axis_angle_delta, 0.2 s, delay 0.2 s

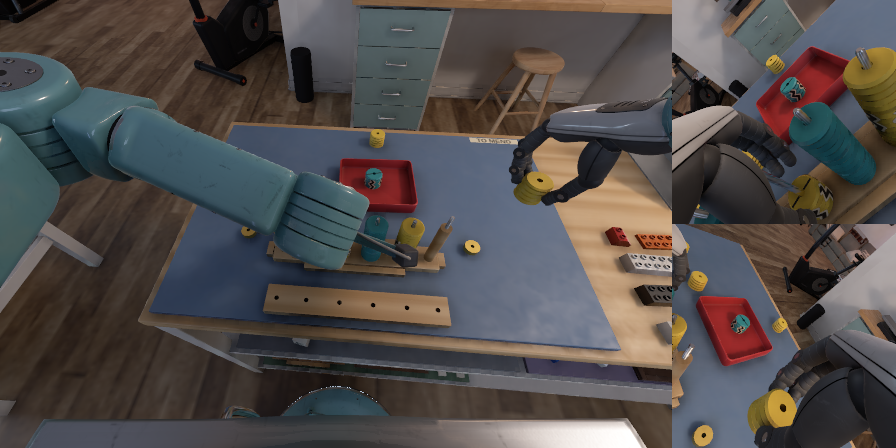R 419 -269 200, 1 -1 -100, 91 43 0, 28, tips 15 25 124, 24 68 125, 6 68 125. L 410 -9 81, 0 1 -100, -100 8 1, 43, tips 15 -18 124, 24 -76 126, 6 -76 125. Base. Head 0 56. Camera 171 0 473, 56 0 -83, 0 -100 0

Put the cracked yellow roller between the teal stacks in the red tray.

right position: 0.0 0.0 0.0; rotation: 0.14 0.99 0.06 0.4; gripper: 1.3; thumb: 0.2 1.8 -0.5; index: -0.2 -0.8 -0.2; middle: 0.0 -0.8 -0.3
left position: 0.0 0.0 -2.4; rotation: -0.82 -0.53 -0.21 0.1; gripper: 3.0; thumb: 0.0 -0.4 0.0; index: 0.0 1.0 0.0; middle: 0.0 1.0 0.0
base: 0.0 0.0 0.0
head: -0.1 0.0
